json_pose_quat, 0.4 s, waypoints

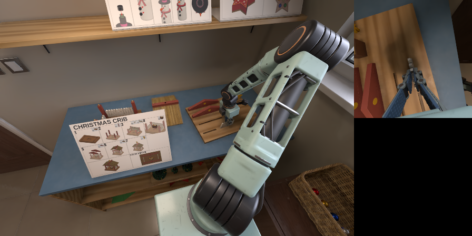R 437 -318 62, 4 -26 -97, -99 -13 -1, 7. Base. Head -14 51. Camera -6 117 767, 61 -15 -78, -24 -97 0
{"arm": {"position": [0.437, -0.318, 0.062], "rotation": [0.085, 0.744, -0.655, 0.102], "gripper": 0.007}, "base": [0.000, 0.000, 0.000], "head": [-0.244, 0.894]}

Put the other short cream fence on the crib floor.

{"arm": {"position": [0.438, -0.315, 0.081], "rotation": [0.086, 0.747, -0.652, 0.098], "gripper": 0.000}, "head": [-0.243, 0.891]}
